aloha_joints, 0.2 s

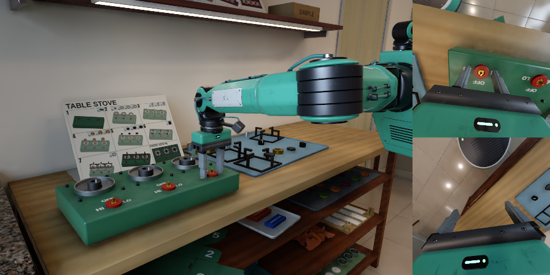R joints 116 53 -80 135 -57 100 -78, 341 -197 295, 0 0 -100, 28 96 0, 110. L joints 84 124 -92 117 90 -82 12, 230 657 76, 0 -1 -100, -32 95 0, 51. Torso joints 570. Base. Camera -522 961 381, 91 -35 -24, -36 -93 0
[1.467, 2.156, -1.608, 2.041, 1.571, -1.436, 0.210, 0.46, 2.028, 0.929, -1.401, 2.355, -0.990, 1.743, -1.355, 1.00, 0.570, 0.000, 0.000, 0.000]

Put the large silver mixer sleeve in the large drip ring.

[1.462, 2.155, -1.562, 2.043, 1.592, -1.473, 0.214, 0.46, 2.028, 0.929, -1.401, 2.355, -0.990, 1.743, -1.355, 1.00, 0.570, 0.000, 0.000, 0.000]
